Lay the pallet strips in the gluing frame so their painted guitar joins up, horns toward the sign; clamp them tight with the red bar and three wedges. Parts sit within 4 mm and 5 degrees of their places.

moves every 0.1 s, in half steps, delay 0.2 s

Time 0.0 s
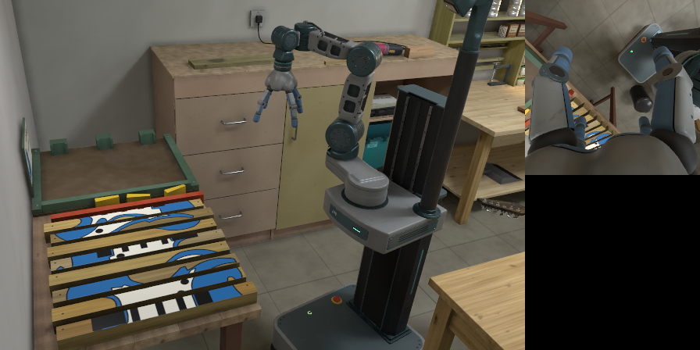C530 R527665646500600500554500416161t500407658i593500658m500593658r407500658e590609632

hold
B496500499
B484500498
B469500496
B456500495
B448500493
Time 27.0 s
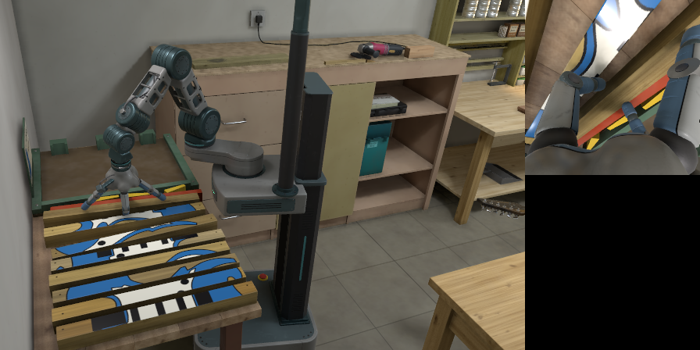C530 R403728585496599513469486594049t500471656i624500639m500538658r376500638e439616618

Rt500487503
Rt500486503m500493499
Rm500494499
Rt500486503
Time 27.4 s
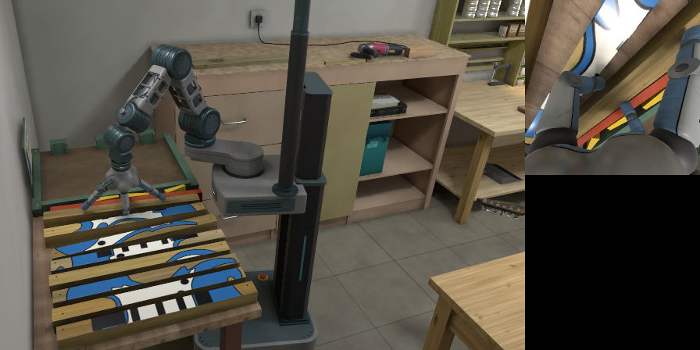C530 R403728586496599513469486594045t500470657i624500639m500534657r376500638e439616619

Rt500486503
Rm500498500
hold
Rt500485503m500502501
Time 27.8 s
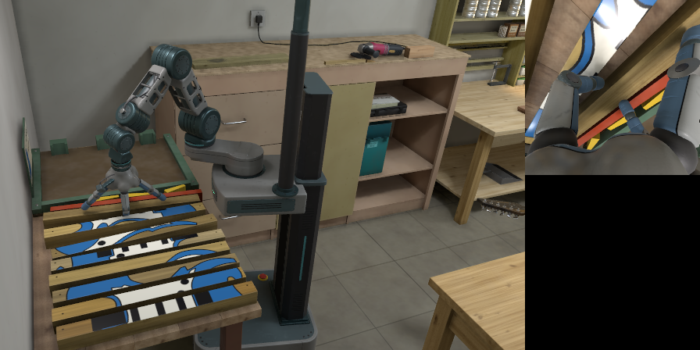C530 R403728585496599513469487594043t500468657i624500639m500530656r376500638e439616619

Rm500504502
Rm500506502
Rm500507503
Rt500486504m500509503
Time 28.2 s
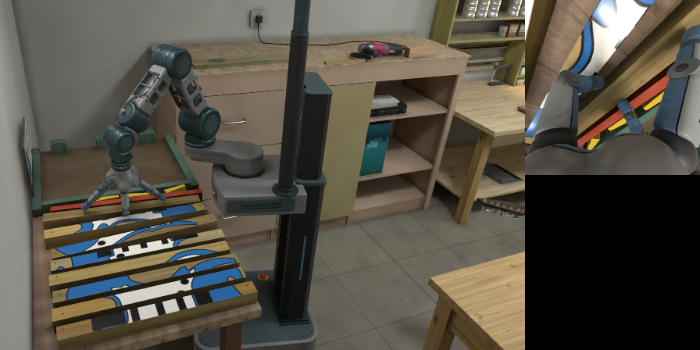C530 R403728585496599512469487594041t500467657i624500639m500527656r376500638e439616619

R504508489m500507502
R507508483m500503500
R507508478t500486503m500500499
R509508477
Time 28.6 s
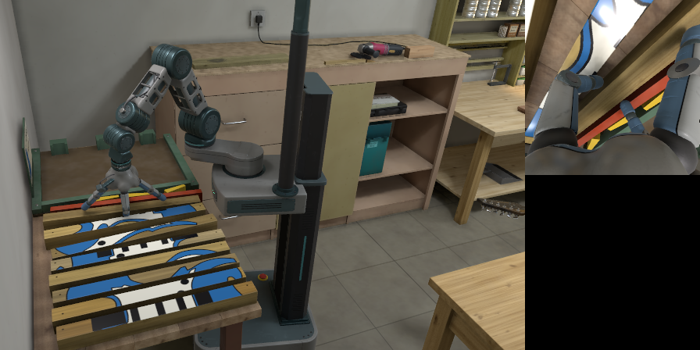C530 R403728585496599512469488594050t500466658i624500639m500535658r376500638e439616619

R507502481m500498499
R505494488t500484503
R502488499496498498500
R499486511488500495500t500493501m500497500
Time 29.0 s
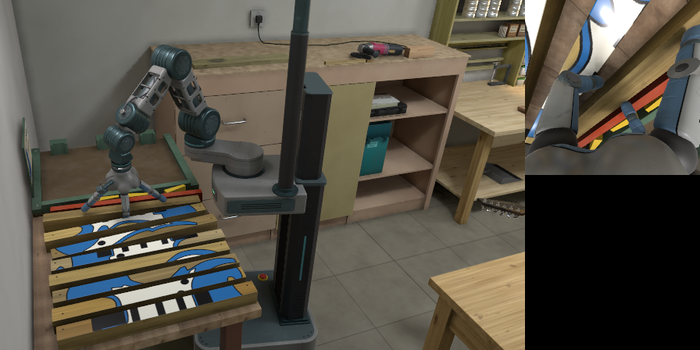C530 R403728583496599512469488594052t500465658i624500639m500536658r376500638e439616618

R496486520483500493500t500498500m500499500
R494490521485500495500t500507498
R496494514489500496500t500511497
Rt500510498
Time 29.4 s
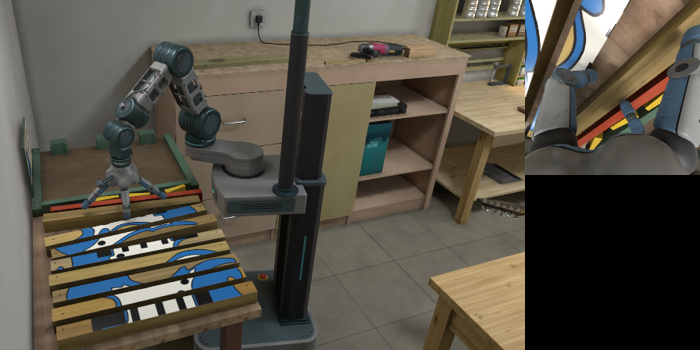C530 R404725584499600505468495595061t500453660i624500639m500533657r376500638e440615623

Rt500506499
hold
hold
hold
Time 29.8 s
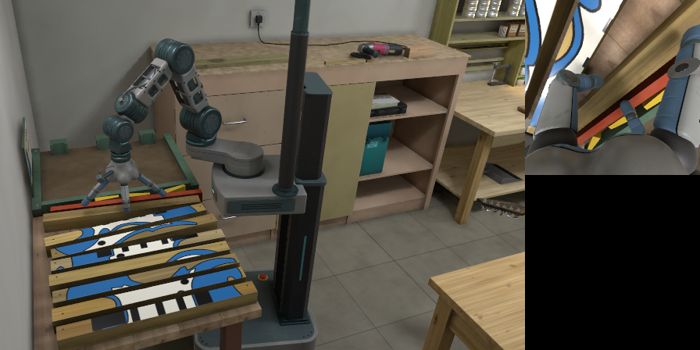C530 R403725585500600500468500595050t500465658i624500639m500533657r376500638e440614627

hold
R498512501
R498524504
R498528504
R500524503
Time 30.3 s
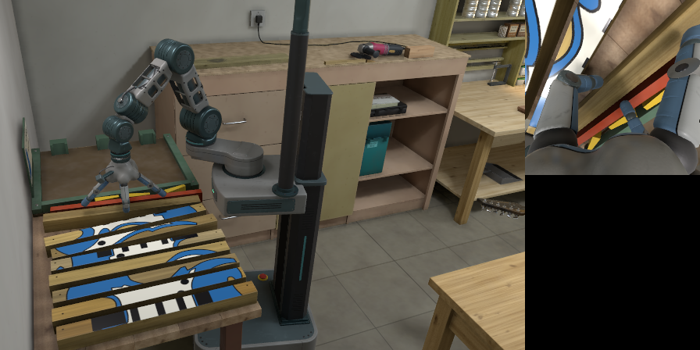C530 R403725585500600500468500595049t500466658i624500639m500533657r376500638e440614627

R501520502
R500518500t500505500m500499501
R500514500m500502501
Rt500505500
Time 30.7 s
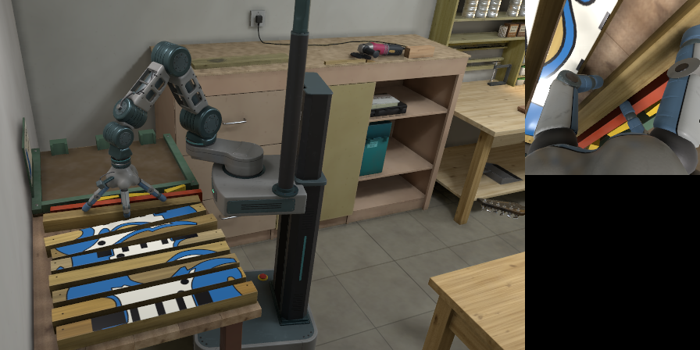C530 R403730586500600500468500595047t500466658i624500639m500532657r376500638e438615624

Rt500505500
Rt500505498m500494498
Rt500514493i495500504m500479491r504500503
Rt500523488i493500506m500466482r507500506
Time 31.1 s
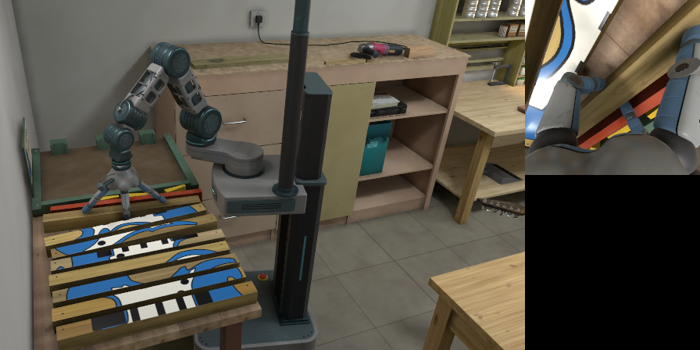C530 R403732586500600501468499595041t500471658i624500638m500531657r376500638e437616624

Rt500525486m500463479
R500500503
R500482503
R498458504
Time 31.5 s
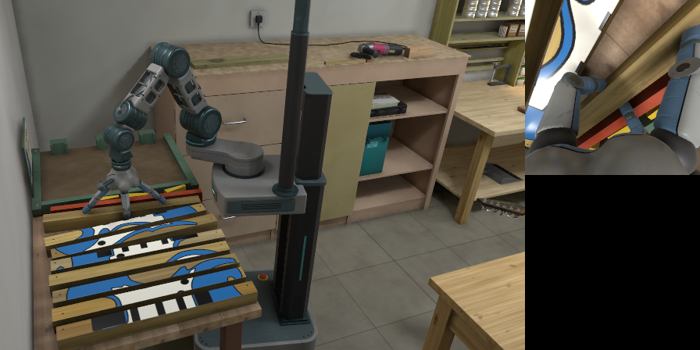C530 R403732586500600500468500595037t500472657i623500639m500528656r377500639e437616624

R497426500t500524488i493500506m500463478r507500506
R497408500
R492422512
R483448533
